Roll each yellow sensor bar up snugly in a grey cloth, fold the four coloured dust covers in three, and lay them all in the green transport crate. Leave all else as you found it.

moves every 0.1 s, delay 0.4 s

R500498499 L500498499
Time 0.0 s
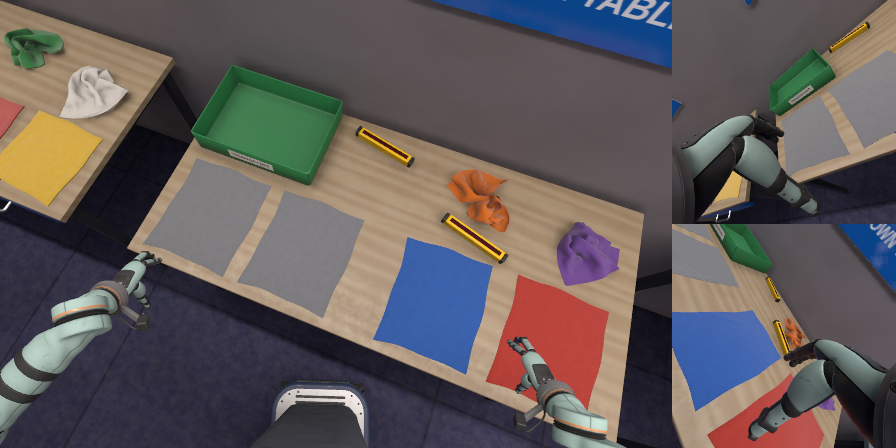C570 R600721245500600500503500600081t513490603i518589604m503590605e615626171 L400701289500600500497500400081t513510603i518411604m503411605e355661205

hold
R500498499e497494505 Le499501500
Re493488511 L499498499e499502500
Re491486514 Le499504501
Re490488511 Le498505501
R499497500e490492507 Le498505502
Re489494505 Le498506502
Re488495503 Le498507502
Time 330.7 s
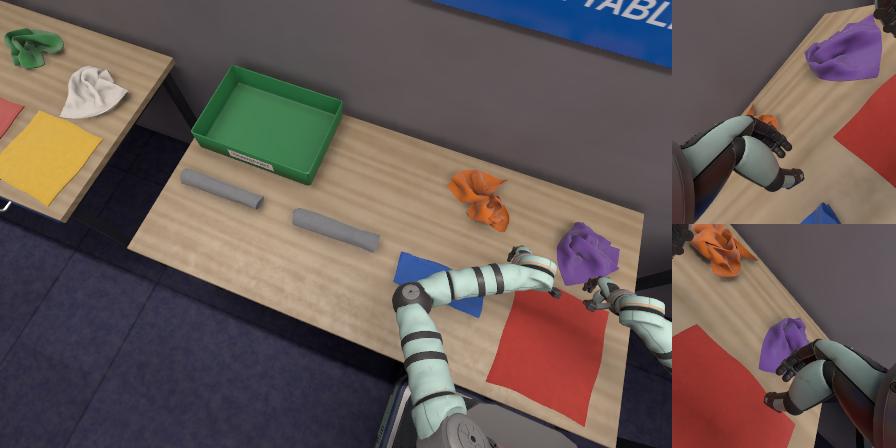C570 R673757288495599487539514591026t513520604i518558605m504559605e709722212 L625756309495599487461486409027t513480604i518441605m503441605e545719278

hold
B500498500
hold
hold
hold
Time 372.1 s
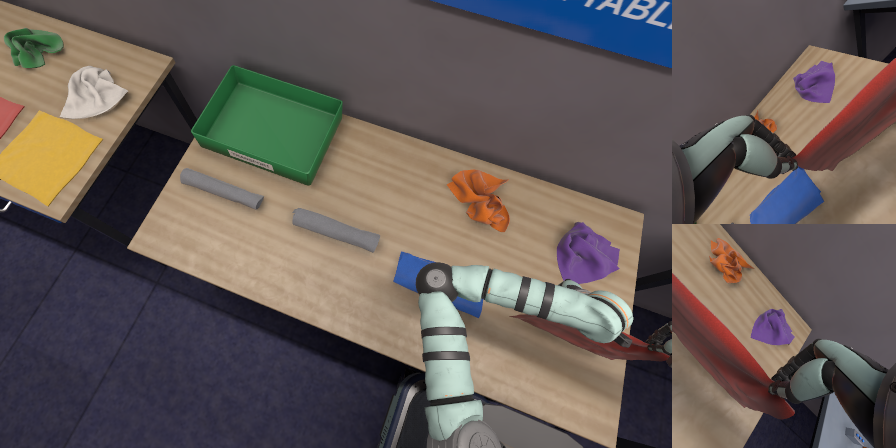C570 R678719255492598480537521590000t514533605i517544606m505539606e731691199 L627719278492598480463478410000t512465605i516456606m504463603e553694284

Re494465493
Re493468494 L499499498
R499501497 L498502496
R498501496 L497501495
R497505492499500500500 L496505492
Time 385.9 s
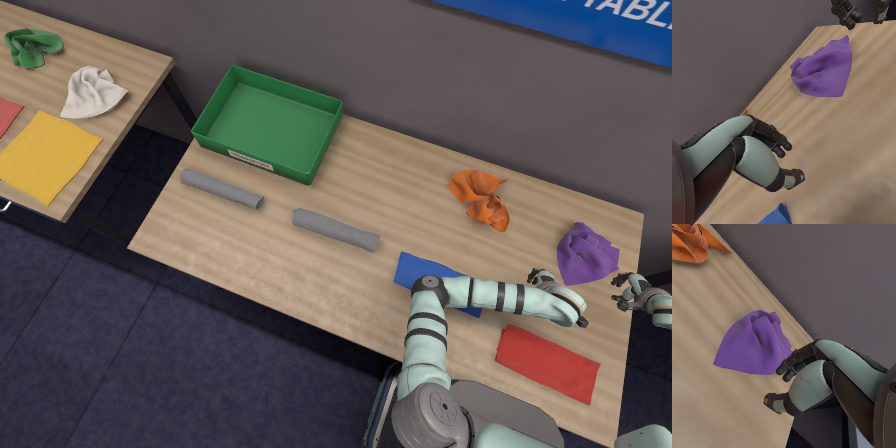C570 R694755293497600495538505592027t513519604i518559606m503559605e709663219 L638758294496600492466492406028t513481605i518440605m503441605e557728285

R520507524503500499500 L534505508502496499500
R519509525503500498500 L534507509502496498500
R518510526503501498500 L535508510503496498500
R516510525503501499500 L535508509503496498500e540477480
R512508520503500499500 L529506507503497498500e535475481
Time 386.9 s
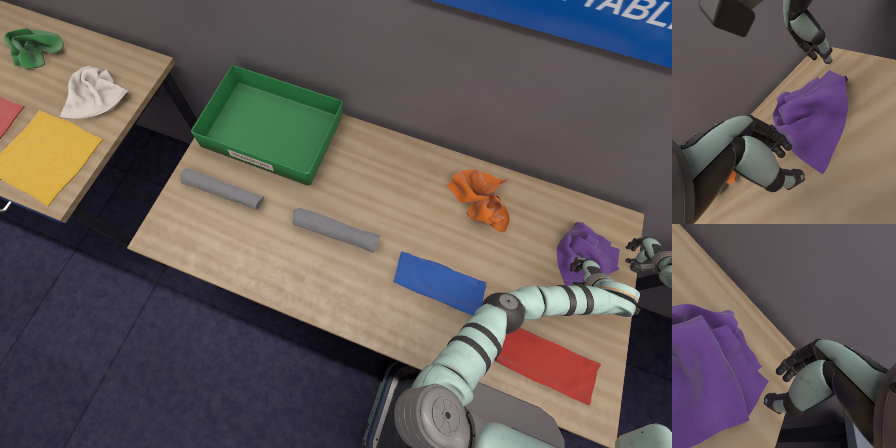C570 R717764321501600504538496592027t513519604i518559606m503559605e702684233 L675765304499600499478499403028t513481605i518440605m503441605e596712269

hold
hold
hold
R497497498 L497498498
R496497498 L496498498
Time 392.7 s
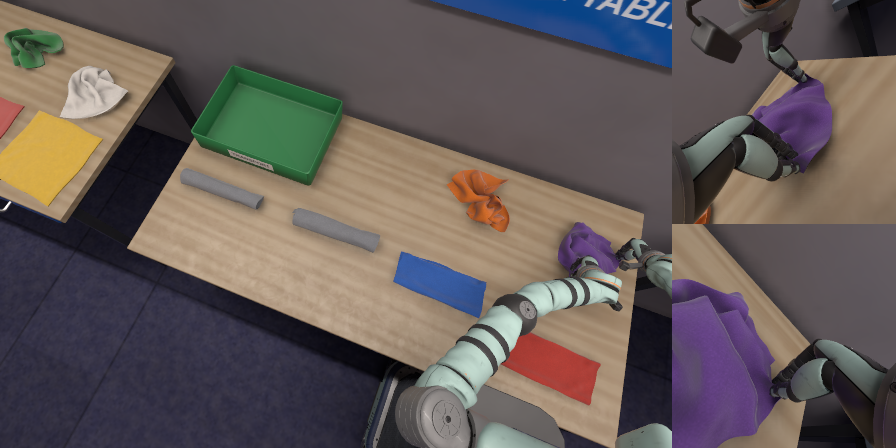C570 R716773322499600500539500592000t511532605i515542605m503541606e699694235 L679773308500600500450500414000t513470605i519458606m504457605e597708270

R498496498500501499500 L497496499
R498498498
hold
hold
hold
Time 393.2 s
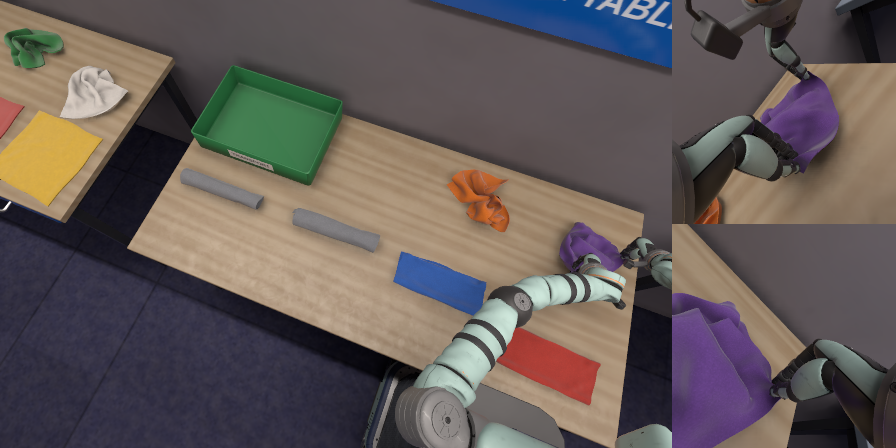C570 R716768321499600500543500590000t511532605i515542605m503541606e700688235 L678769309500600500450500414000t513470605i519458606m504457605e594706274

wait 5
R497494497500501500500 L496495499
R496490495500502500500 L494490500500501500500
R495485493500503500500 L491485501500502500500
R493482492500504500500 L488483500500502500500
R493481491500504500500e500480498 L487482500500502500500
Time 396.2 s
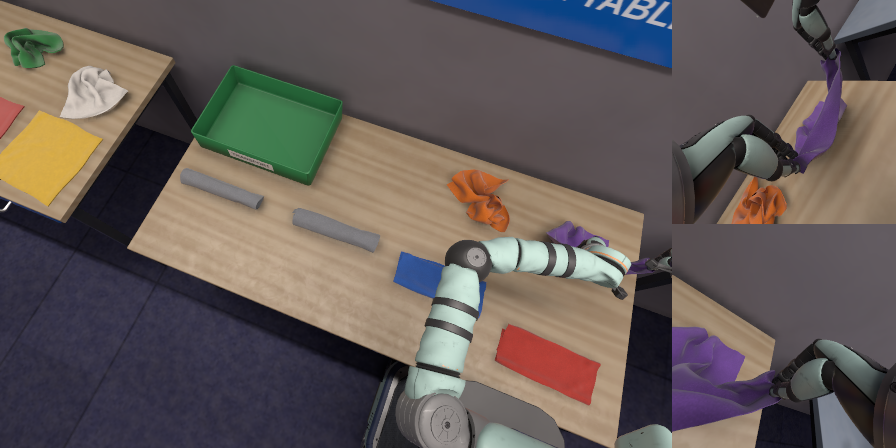C570 R703732303500600500570500572000t511532606i515542605m503541606e704654221 L656732310500600501437500422000t513470605i519458606m504457605e566684294

R494481491500504500500 L492482499500502500500
R494481491500504500500 L492482498
R493482491500504500500 L492481498500501500500
R493481492500504500500t503522491 L492481498500501500500
R493481492499504500500e492488497 L492481498500502501500
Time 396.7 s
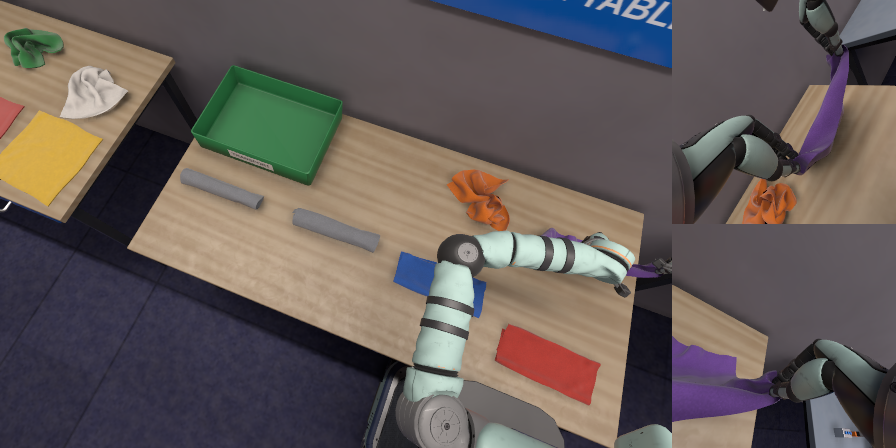C570 R700723299499600500575500566000t511532606i515542605m503541606e703648218 L652723310500600500435500424000t513470605i519458606m504457605e562680295

R494481491499504500500 L492481498
R494481491500504499500 L493481498500501500500
R494481492500504500500 L494481498500501500500
R494481492500504500500 L494481498
R494481491500504500500 L494481498500501500500
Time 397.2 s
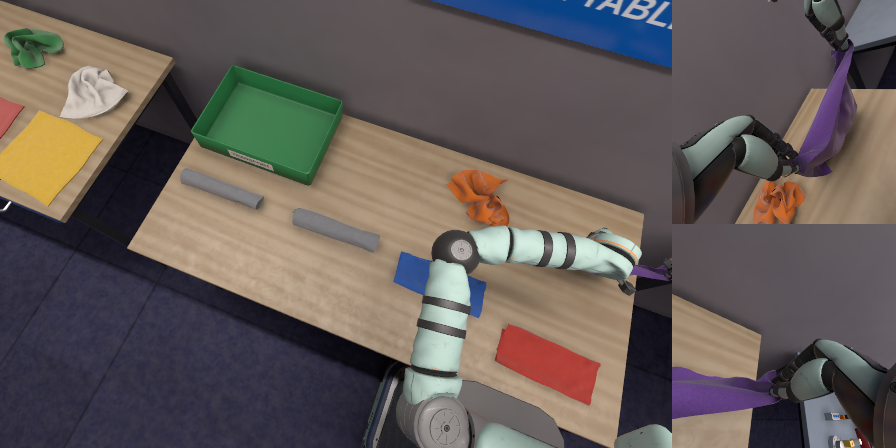C570 R697713295499600500580501560000t512532606i515542605m503541606e700641213 L648713309499600500432500426000t513470605i519458606m504457605e557674296

R494481491499504500500 L493482498
R495481492499504500500 L494481497500501500500
R495482492500504500500 L495481497
R496485493500503499500 L495485498500501500500
R497488495e499498499 L496489499
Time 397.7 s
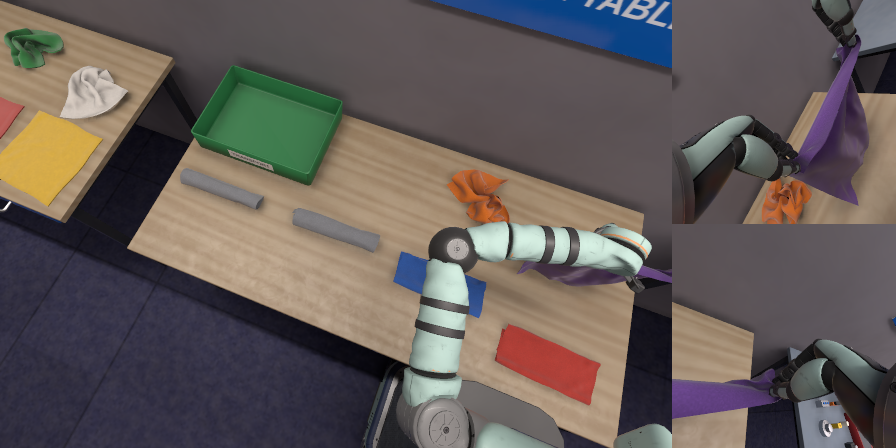C570 R694703290499600500584501554000t512532606i515541605m503541606e697635209 L645703309500600500431500427000t513470605i519458606m504457605e555669295

R498493497500501500500e502502501 L498493499
L499497499
hold
hold
hold
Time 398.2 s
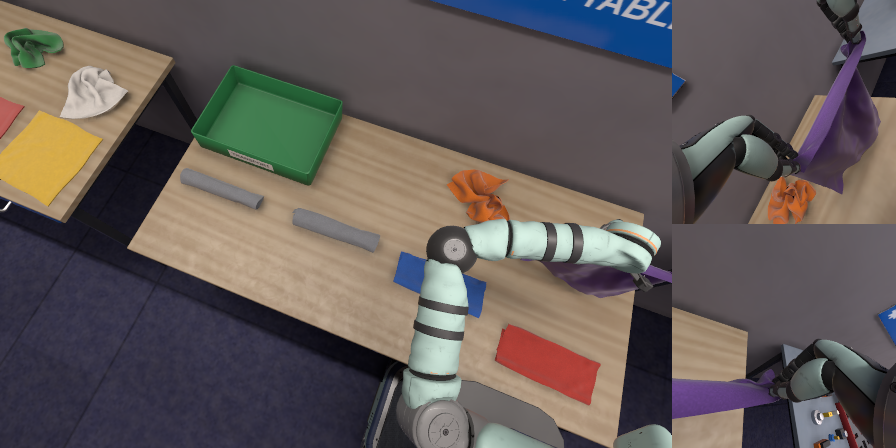C570 R692696288500600500587500549000t512532606i515541605m503541606e696632207 L644696308500600500430500428000t513470605i519458606m504457605e553665294

hold
hold
hold
hold
hold
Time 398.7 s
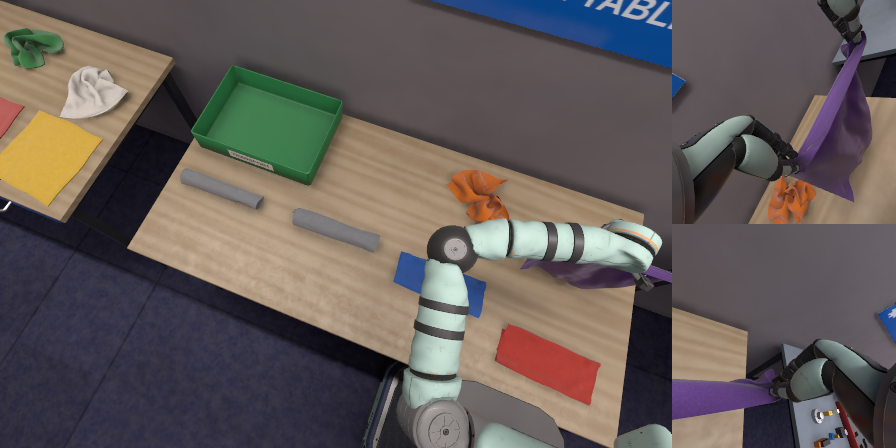C570 R692696288500600500587500549000t512532606i515541605m503541606e696632207 L644697308500600500430500428000t513470605i519458606m504457605e553665294

hold
hold
hold
hold
hold
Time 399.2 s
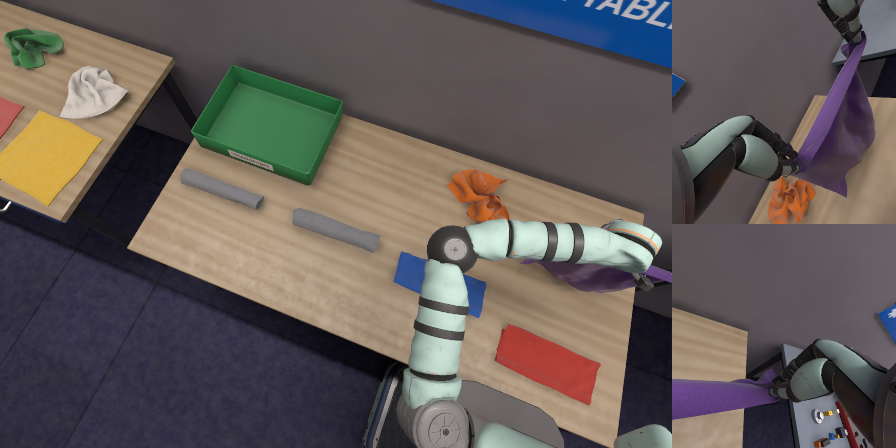C570 R692696288500600500587500549000t512532606i515541605m503541606e696632207 L644697308500600500430500428000t513470605i519458606m504457605e553665294

hold
hold
hold
hold
R499498498500503500500 L498498499500501500500
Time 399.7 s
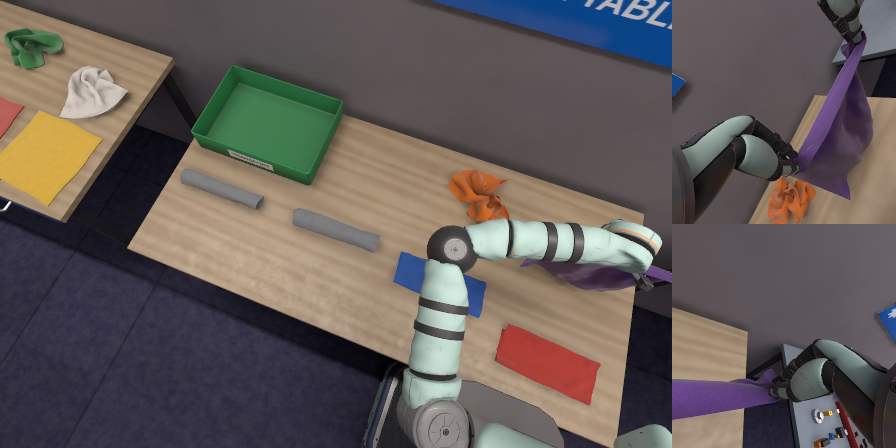C570 R692696288500600500587500549000t512532606i515541605m503541606e696632207 L644697308500600500430500428000t513470605i519458606m504457605e553665294

R499498497500506500500 L497498498
R498498497500509499500 L497498497500502500500
R498498496500511499500e493499508 L496498497500502500500
R498497496500512500500e496502509 L496498497500502500500
R499497496500512500500e494501509 L496498496500502500500
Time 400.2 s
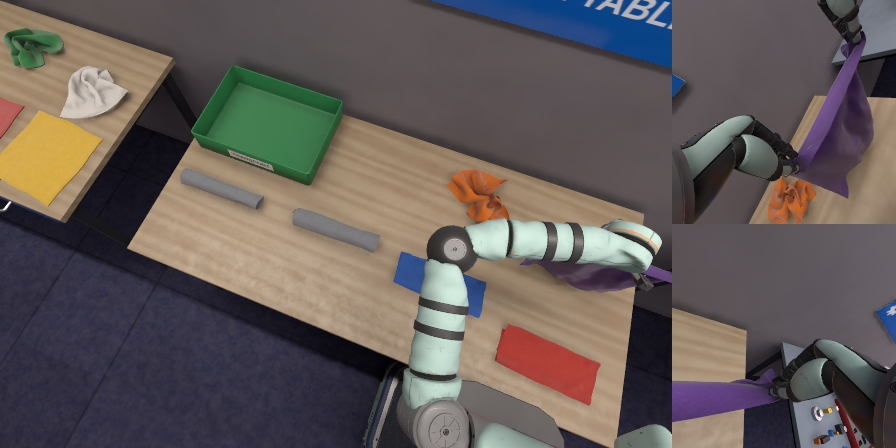C570 R692696287499600500589500545000t512532606i515541605m503541606e695632207 L643696308500600500430500429000t513470605i519458606m504457605e553665295

R499498495499512500500 L496497496500502500500
R498498495499513500500 L496498497500503500500
R499497496500513499500 L496498497500503500500
R499498496500512499500 L496498497500502500500
R499498495500512500500 L496497497500502500500
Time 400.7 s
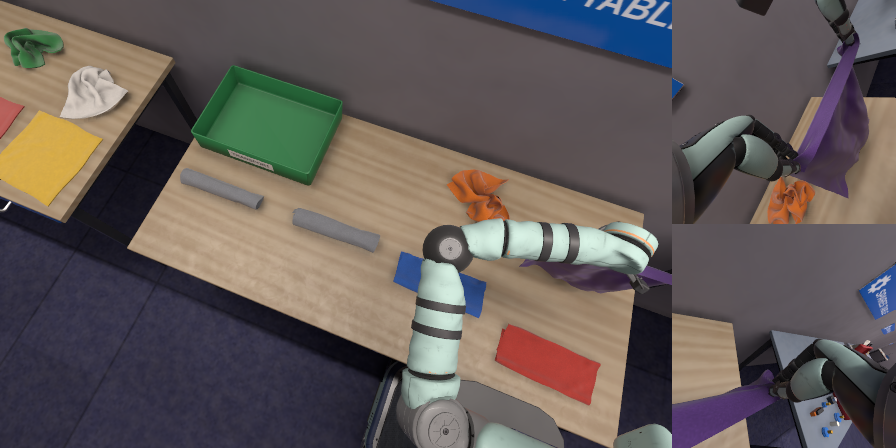C570 R692696286500600500596500527000t512532606i515541605m503540606e693631210 L642696306500600500427500432000t513470605i519458606m504457605e552665295

R499498495500512500500 L496497496500502500500
R499498495500512499500 L496498496500503500500
R499497495500513499500 L496498497
R499497496500513500500 L495498497500502500500
R500498496500512500500 L495498497500502500500
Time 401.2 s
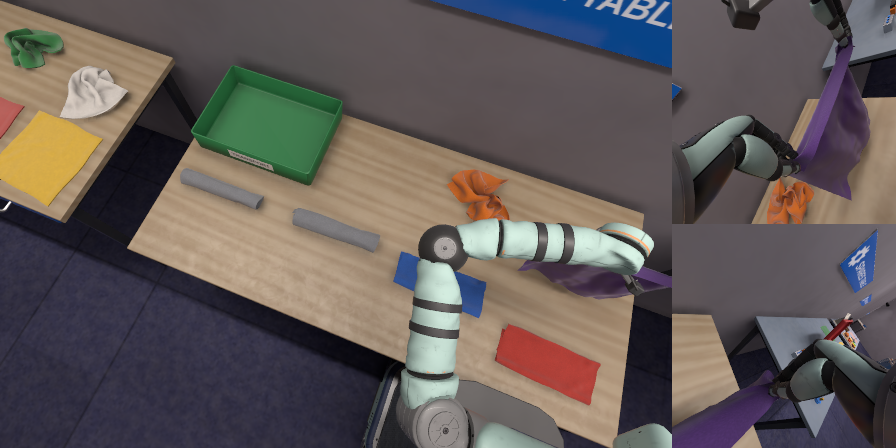C570 R691696284499600500600501503000t513531606i515541605m504540606e687629213 L641696305500600500424500435000t513470605i519458606m504457605e550666295

R500499496499509500500 L496498497500502500500
R500498496499507499500t503524491
R501498497500504499500 L498499499500501501500
hold
hold
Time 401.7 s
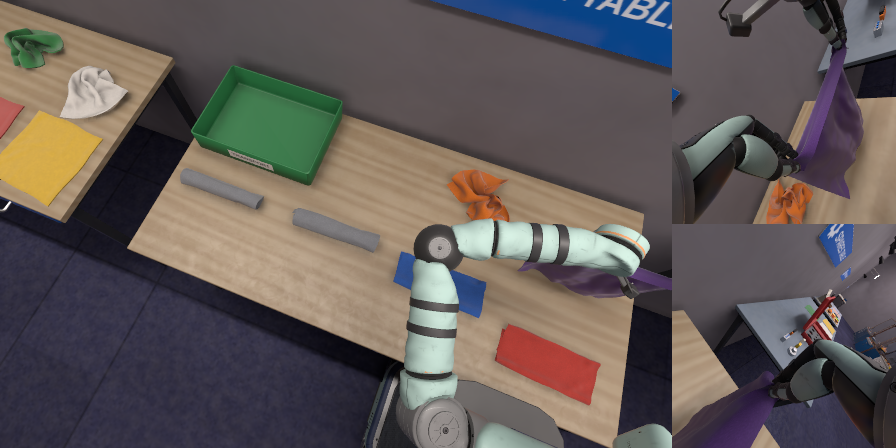C570 R690695282499600500598501480000t512530606i515540605m504540606e681627216 L639695303500600500421500438000t513470605i519457606m504457605e548666295

hold
Rm500493496
hold
Rm501493496
hold
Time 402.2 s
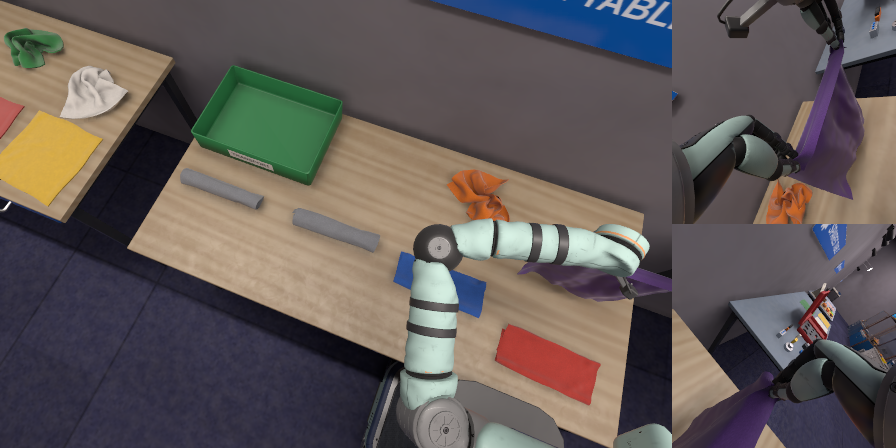C570 R690695282500600500597500475000t511530606i515540604m504540606e679627217 L639695303500600499420499440000t513469605i520457606m504457606e547666295

hold
hold
hold
hold
hold
hold
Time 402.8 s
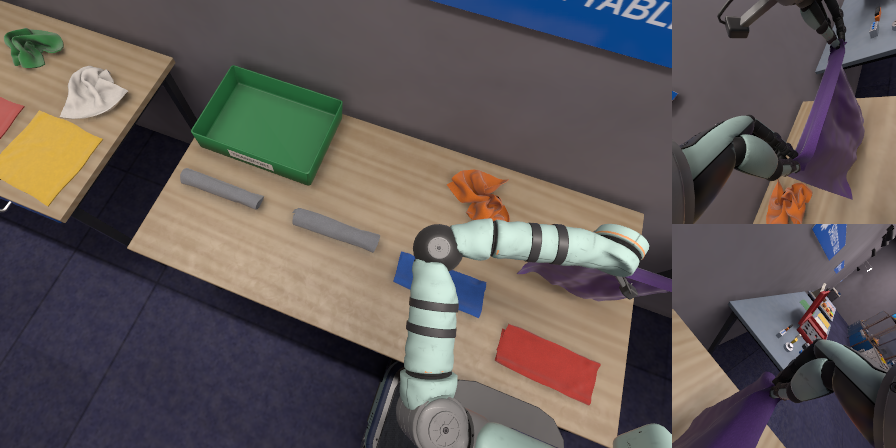C570 R690695282500600500597500475000t510531606i515539604m502540606e679627217 L639695303500600499420499440000t513469605i520457606m504457606e547666295

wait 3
R499500495 L497499496
R497500492500499500500 L496499493
R495501487500498500500 L494500489
R493501484500498500500 L492501485501500500500
R493502483499498500500 L492502484
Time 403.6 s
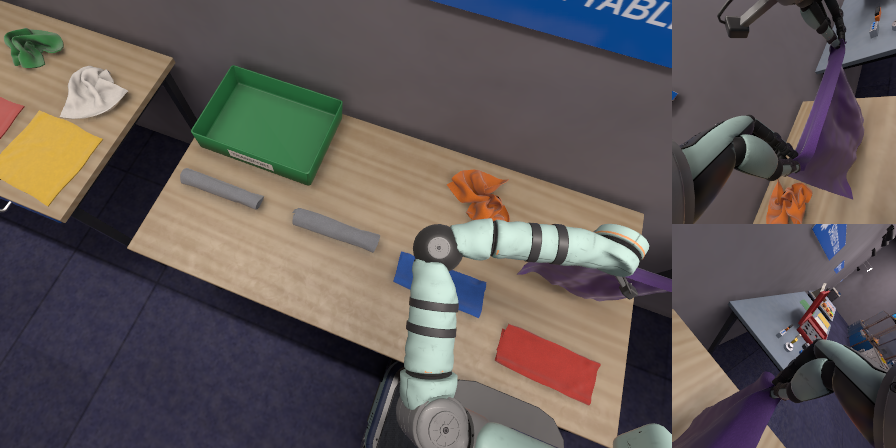C570 R690695281500600500597500475000t510531606i515539604m502540606e679626217 L639695302500600499420499440000t513469605i520457606m504457606e547666295

R493503483499497500500 L492502484
R493503484500497500500 L493503484
R493503484500497500500 L493503484
R493503484499496500500 L493503484
R493504484499496500500 L493503484
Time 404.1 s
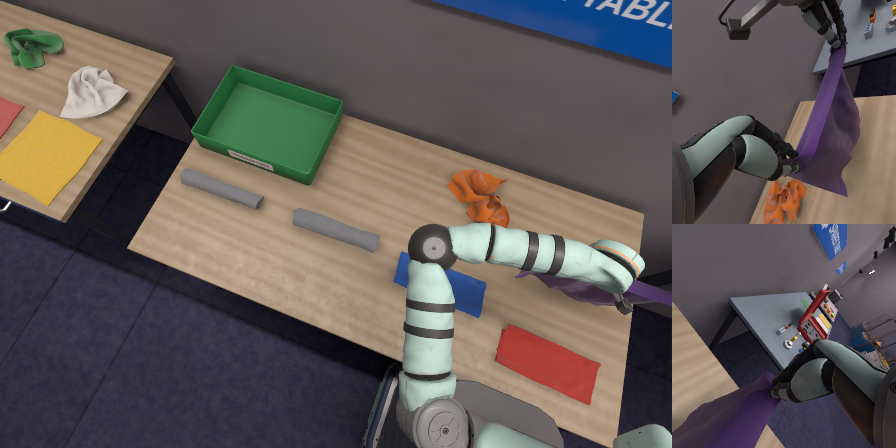C570 R686697274500600500598500479000t510531606i515539604m502540606e680624212 L636697295500600501420500439000t513469605i519457606m504457606e544665295

R494504484500496500500 L492504484
R494505484500496500500e507500493 L492505484500499500500
R494505484500496500500e507501494 L493505484
R494506484499496500500e506500494 L493505485
R494506484499495500500 L493506485
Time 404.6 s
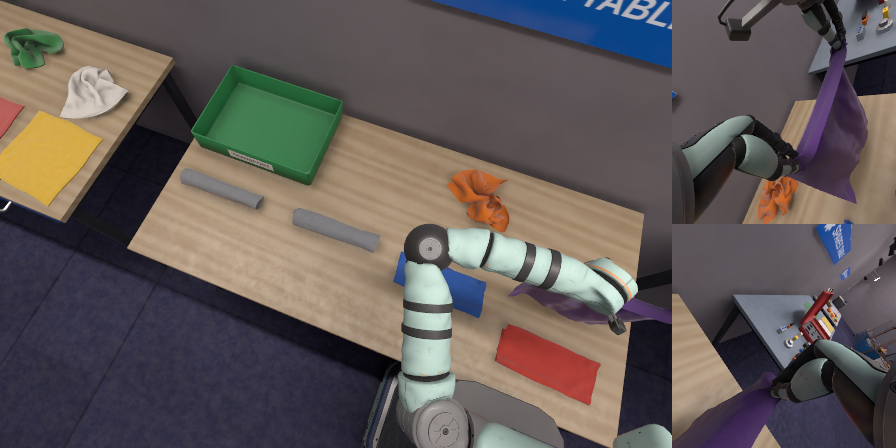C570 R683700266500600500599500485000t510531606i515539604m502540606e681621206 L632699287500600500420500439000t513469605i519457606m504457606e542663295

R494506484500495500500 L493506485
R495505487500496500500 L494505488
R497503491500497500500 L496504491
R498501495
L499500498
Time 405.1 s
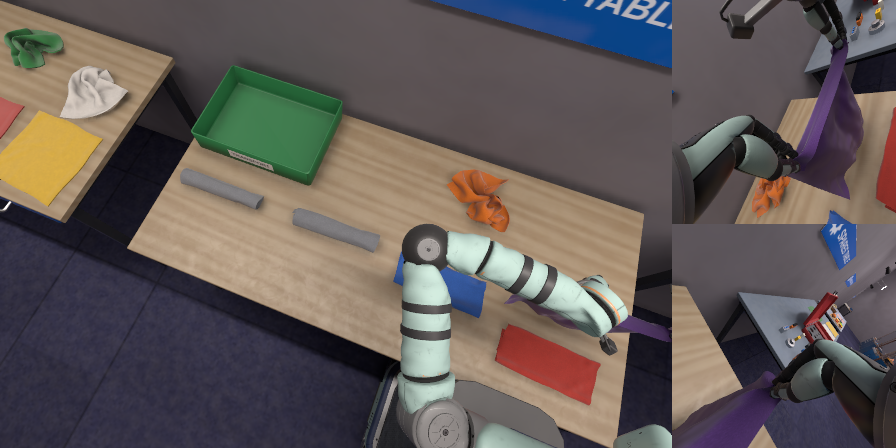C570 R680704258500600500600500493000t510531606i515539604m502540606e684621202 L629703279500600501421501439000t513469605i519457606m504457606e541662294

R500499498499499500500
hold
hold
hold
R500501501 L500500501
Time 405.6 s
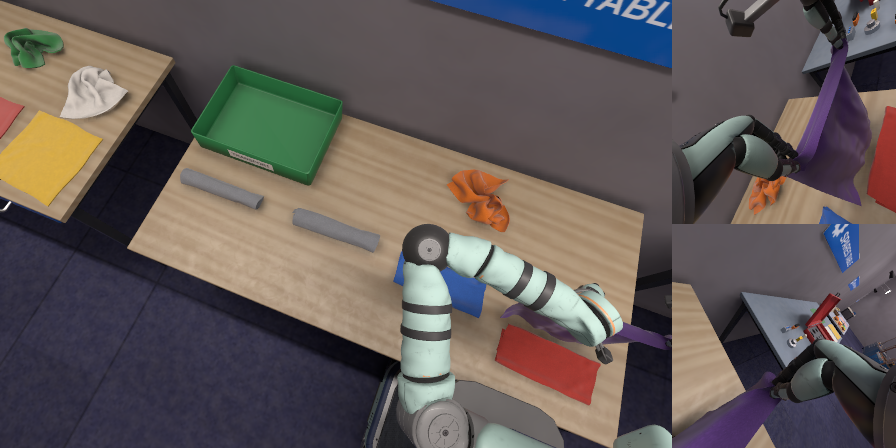C570 R679705256500600500600500495000t510531606i515539604m502540606e684621201 L628705277500600500421500439000t513469605i519457606m504457606e542662294

R501504504 L501503504
R503506507 L502507507500501500500
R503508509 L503509509
R503509510501499501500 L503509509
R503509509 L503509509
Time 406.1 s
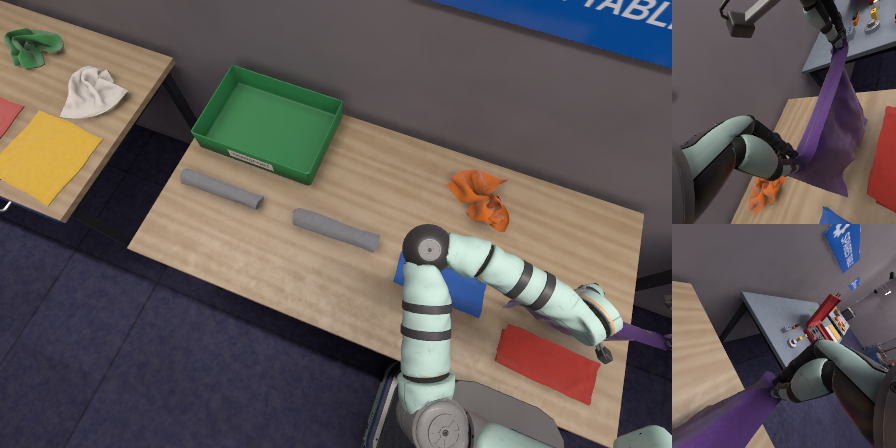C570 R679706256500600499600500495000t510531606i515539604m502540606e684621203 L628705278500600500421500439000t513469605i519457606m504457606e542663295

R504509509 L503509509500500500500
R504509509 L503509509
R503509509 L503509510
R503510509 L503509509
R504509510 L504509509
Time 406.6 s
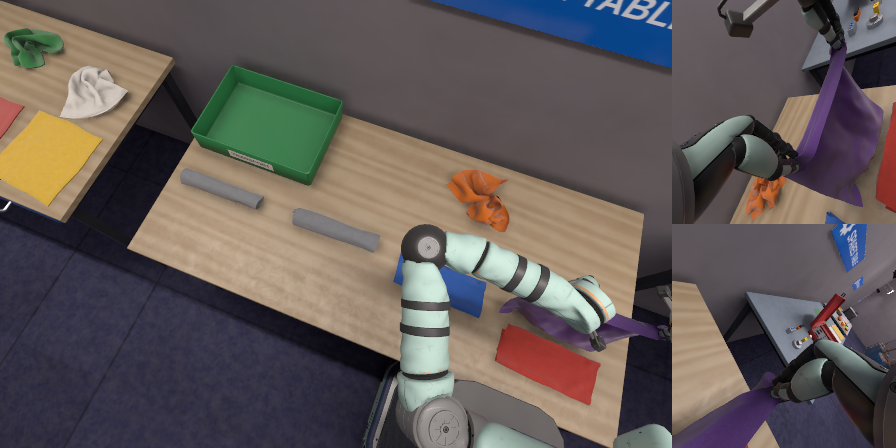C570 R681711262499600500600501495000t510531606i515539604m502540606e685625208 L631711283500600500420500440000t513469605i519457606m504457605e542669296

R504509509 L504510510
R504509509 L503510510
R504510509 L503509509
R503510509 L503509509
R503509509 L503509510
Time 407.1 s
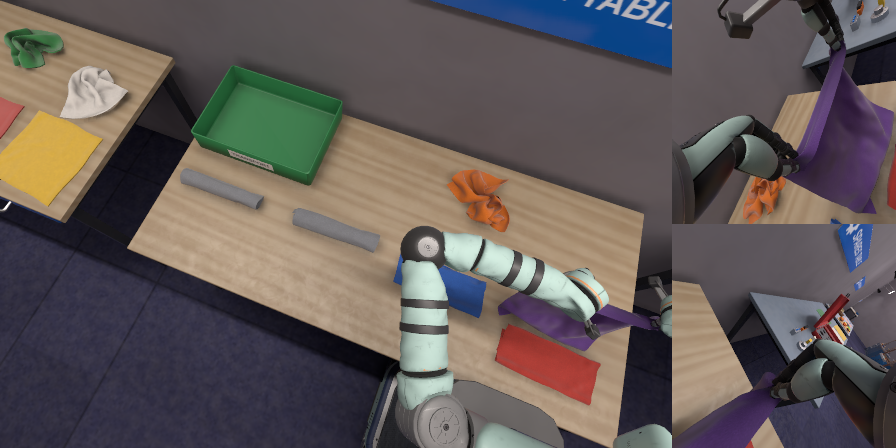C570 R683717268499600500600501495000t510531606i515539604m502540606e686629214 L633717289500600500420500439000t513469605i519457606m504457605e543674297

R504509509 L503509509
R504509509 L503509509
R504509509 L503510510
R504509509 L504510510
R504509509 L504509509
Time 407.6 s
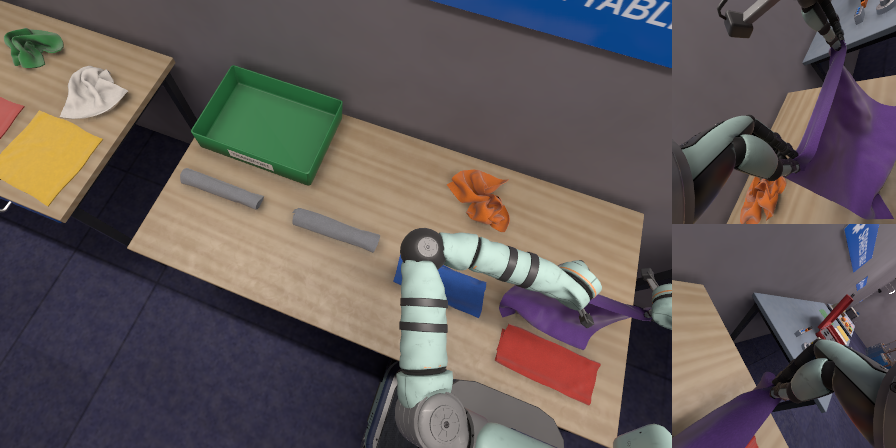C570 R686723273499600500600501495000t510531606i515539604m502540606e686633220 L635723294500600500420500439000t513469605i519457606m504457605e544679298

R504510509 L503509509
R504510509 L503509510
R504509508 L503509510
R503509509 L503510509
R503510509 L503510509
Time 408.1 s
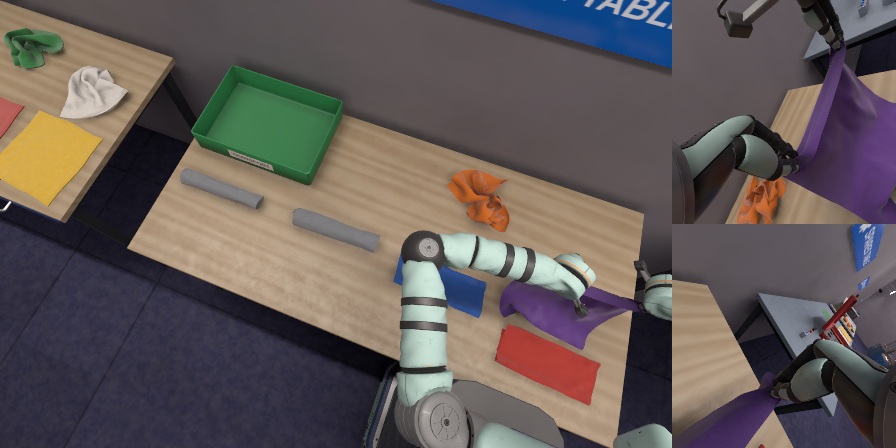C570 R688729279499600500600501495000t510531606i515539604m502540606e686638225 L638729300500600500420500439000t513469605i519457606m504457605e545684298

R504509509 L503509510
R504509509 L503509510
R504510509 L503510509
R504509509 L503510509
R504509509 L503509509
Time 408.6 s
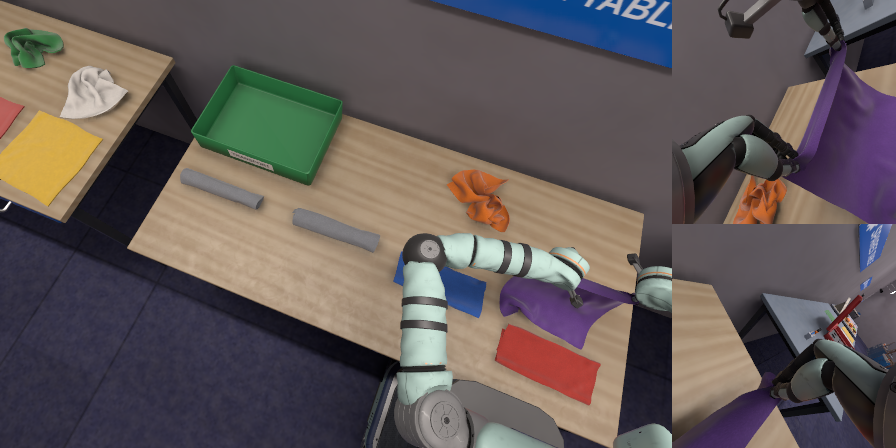C570 R690734284499600500600501495000t510531606i515539604m502540606e686643229 L640734305500600500420500439000t513469605i519457606m504457605e546688298

R504509509 L503509509
R504510508 L503510509
R504510508 L503510510
R504509509 L503509510
R504509509 L503510509
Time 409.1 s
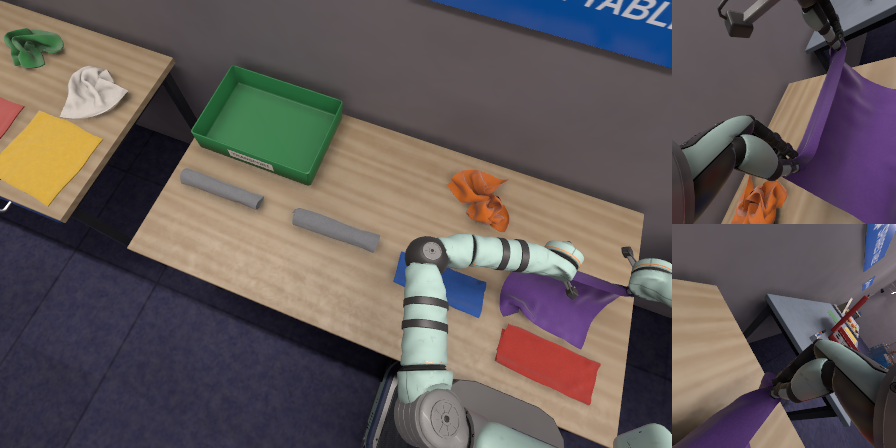C570 R693740290499600500600501495000t510531606i515539604m502540606e686650234 L642740311500600500420500439000t513469605i519457606m504457605e549693298

R503509509 L503510509
R503510509 L503509510
R504510509 L503509509
R504510508 L503509509
R504509508 L503510510
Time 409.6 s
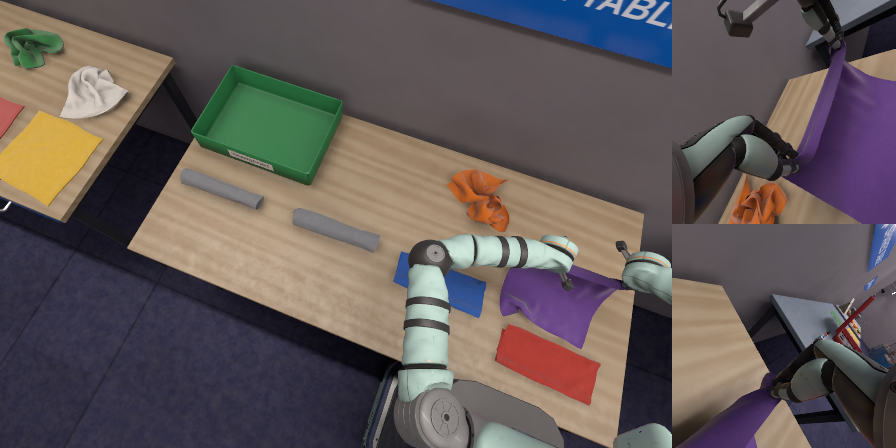C570 R695746295499600500600501495000t510531606i515539604m502540606e686657238 L644746316500600500420500439000t513469605i519457606m504457605e551697297

R504509508 L503509509
R503507507 L502507507
R502505505 L501505505
hold
hold
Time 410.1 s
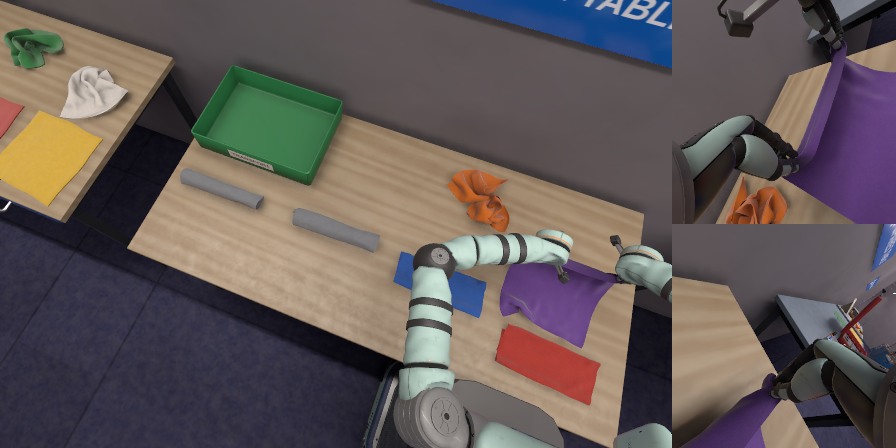C570 R697752301499600500600501495000t510531606i515539604m502540606e685664242 L647752322500600500420500440000t513469605i519457606m504457605e555700296

hold
R501499501500498499500 L500499502
R502500504500496499500 L501500505500499500500
R503501507500493500500e505510500 L503501507
R504501508500492500500e508513499 L503502509500498500500
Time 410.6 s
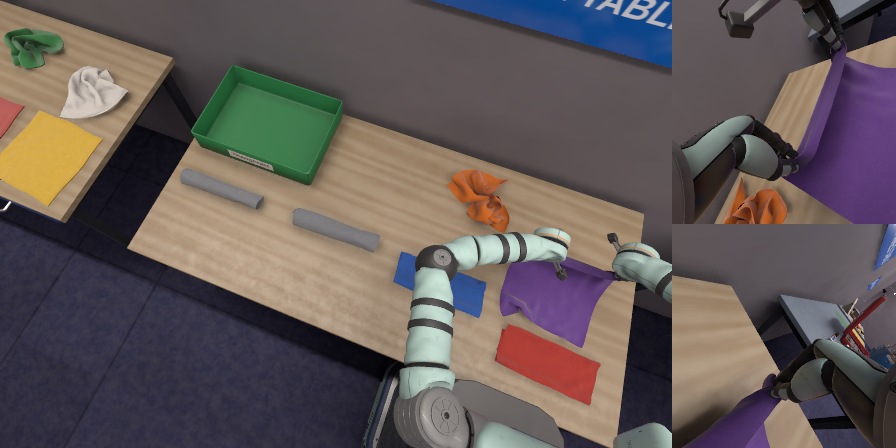C570 R698754302499600500600501496000t510531606i515539604m502540606e685666243 L647754323500600500420500439000t513469605i519457606m504457605e555701296

R505501509500491499500e508515499 L504502510
R505501509501491499500 L504501510501498500500
R505502509501491499500 L503502510501498500500
R504502509500491499500 L502502510501498500500
R504501510500491499500 L503501511502498499500
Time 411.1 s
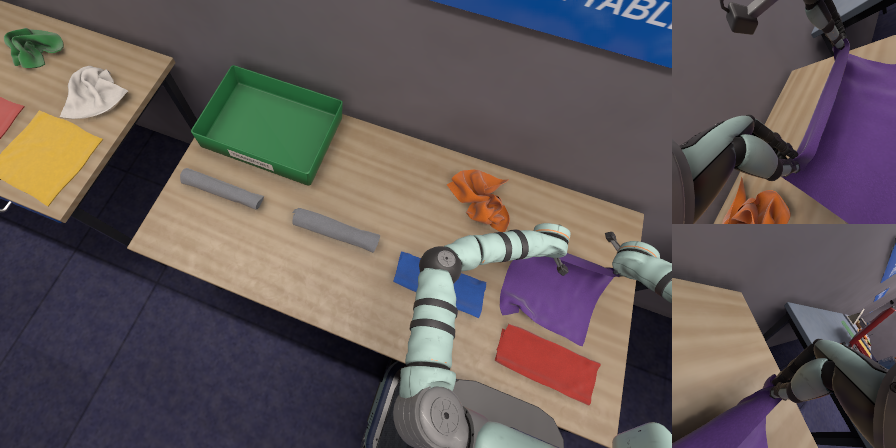C570 R699755307500600500600500508000t510531606i515539604m502540606e687670242 L649755328500600499422500438000t513469605i519457606m504457606e559702295

R504502510501491498500 L503502511502498499500
R505502510501491497500 L503502510502497499500
R504501509501491498500 L502501509502497498500
R503501507501493498500 L501500508502498498500
R502500504501495498500 L501500506502499499500
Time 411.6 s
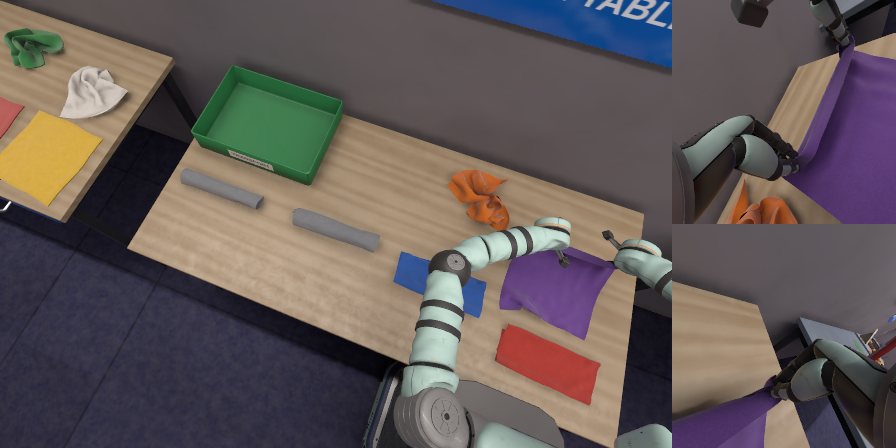C570 R702757313502600500597498523000t510531606i515539604m502540606e688675243 L652757334501600501424501435000t513469605i519457606m504457606e564703293

R501499502
hold
hold
hold
R501498499 L498498500
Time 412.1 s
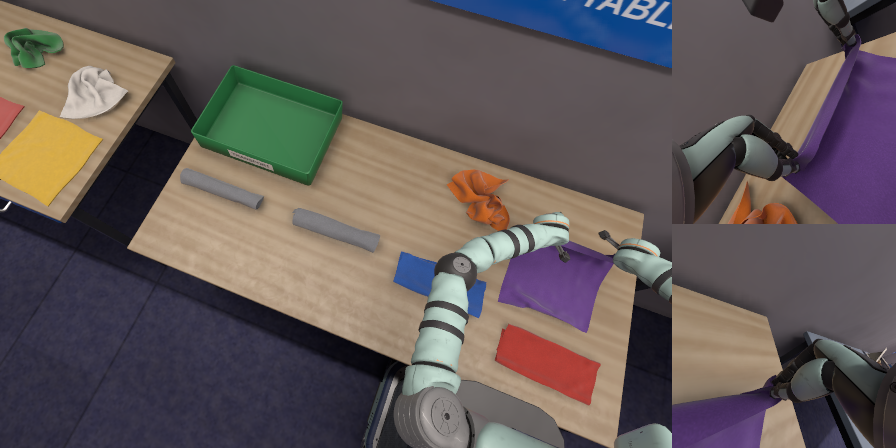C570 R703758317505600502594495533000t510531606i515539604m502540606e688677243 L654758337503600503426505433000t513469605i519457606m504457606e567704292

R503499503501499499500 L500499504501500499500
R504500506501499498500 L501500508502500498500
R505501508500499497500 L501500510502500498500
R504501508 L501500509502500498500
R503500504501500499500 L500499505
R501499500501500499500
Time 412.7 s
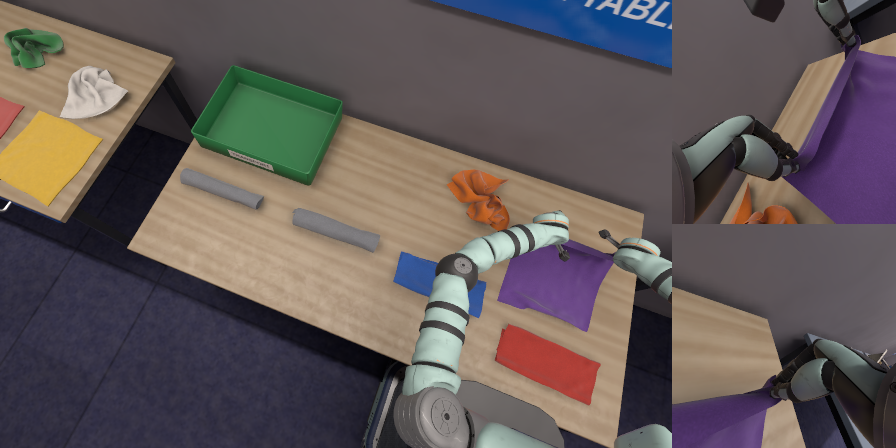C570 R704758318506600503594494534000t510531606i515538604m502540606e687678243 L654759339504600504426506433000t513469605i519457606m504457606e567704292

hold
hold
R501498499 L498499501
R502498505501499498500 L500498506502499499500
R504498509501499496500 L502497510503499498500
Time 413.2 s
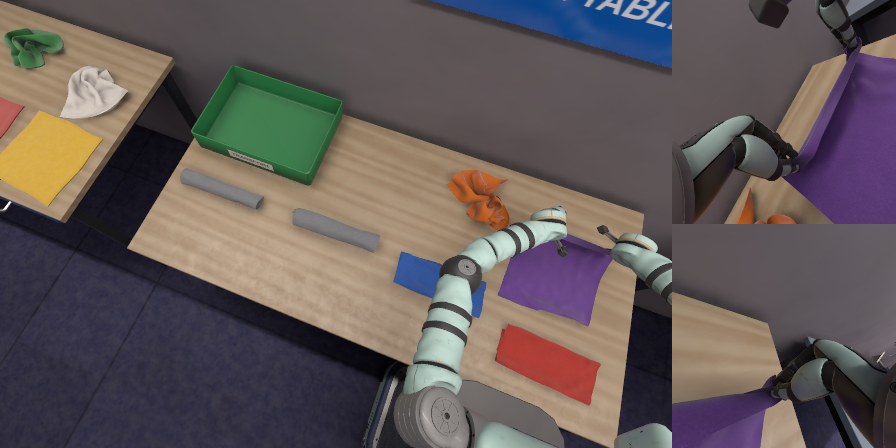C570 R706759321508600503594491533000t510531606i515538604m502540606e685682245 L655759342507600506426509433000t513469605i519457606m504457606e569705291

R503497506 L500498507
L498498502
hold
hold
R501499498500500499500 L498498500501500499500
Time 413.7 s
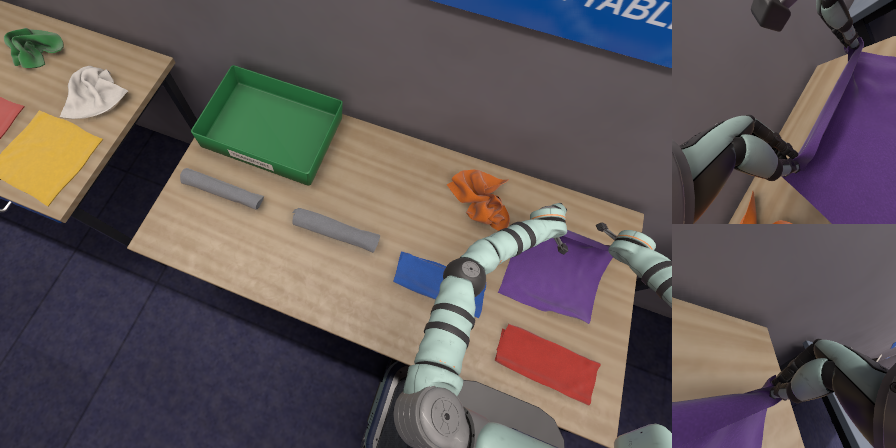C570 R707759325511599504593488534000t510531606i515538604m502540606e683685246 L656759345509599508427512432000t513469605i519457606m504457606e572705289

R503499503501500496500 L500498504503501497500
R504499508503500492500 L501498508505501495500
R504499510503500491500 L502498510506500494500
R504498508503500492500 L501498509506500494500
R502498500501500497500 L498497501502500498500
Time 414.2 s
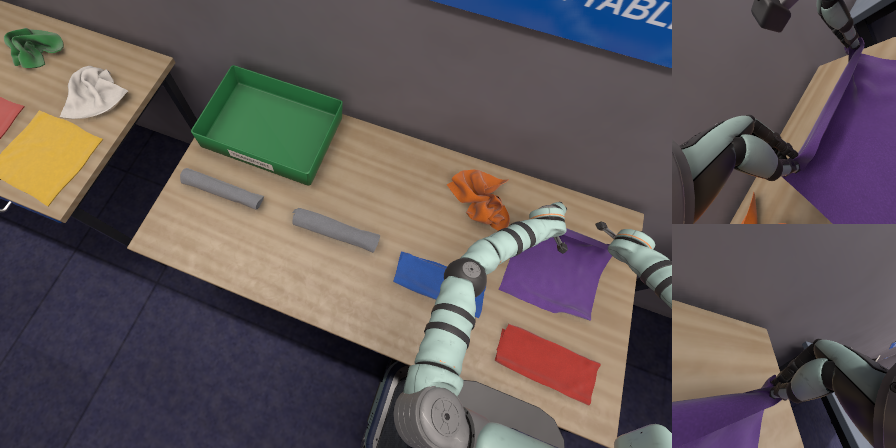C570 R707759325513599505593486533000t510531606i515538604m502540606e681686247 L657759346511599510427515433000t513469605i519457606m504457606e572706289

R498498490499500503500 L495497492498500503500
R496498482497500508500 L492497484494500507500
R495499477496500511500 L490498479492500509500
R494501476495500512500 L490501478492500510500
R494504478495499511500e515490492 L490505479492500509500
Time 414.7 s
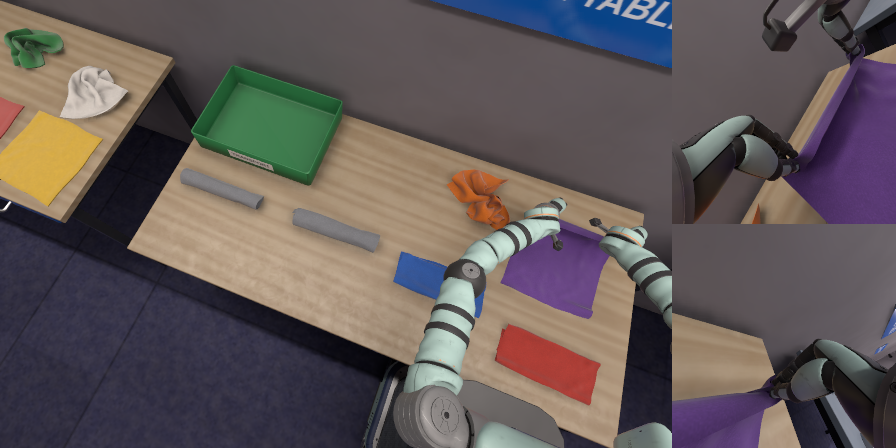C570 R708759328520598507592479532000t510531606i515538604m502540606e679688248 L658759349516598514428522434000t513469605i519457606m504457606e572707289

R495505482496499509500 L492506483493500507500
R496505486497500507500 L493506488495500506500
R498502492 L495503493497500504500
hold
R500499498 L498498499
